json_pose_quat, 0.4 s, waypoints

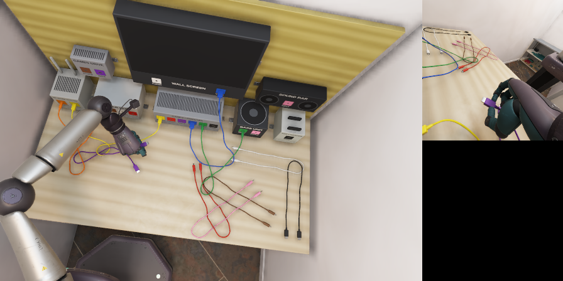R 609 -70 104, 15 -23 -96, -84 -55 1, 5, tips 18 33 106, 19 59 108, 6 46 62, -10 43 55, -22 42 51. Base. Camera 310 -265 1158, 33 -6 -94, 12 -99 11
{"arm": {"position": [0.609, -0.070, 0.104], "rotation": [0.069, 0.872, -0.470, 0.122], "gripper": 0.005, "thumb": [0.018, 0.033, 0.106], "index": [0.019, 0.059, 0.108], "middle": [0.006, 0.046, 0.062], "ring": [-0.010, 0.043, 0.055], "little": [-0.022, 0.042, 0.051]}, "base": [0.000, 0.000, 0.000]}

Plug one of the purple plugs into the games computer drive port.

{"arm": {"position": [0.627, -0.121, 0.094], "rotation": [0.054, 0.938, -0.309, 0.148], "gripper": 0.000, "thumb": [0.019, 0.048, 0.098], "index": [0.021, 0.043, 0.098], "middle": [0.007, 0.045, 0.063]}, "base": [0.000, -0.001, 0.000]}
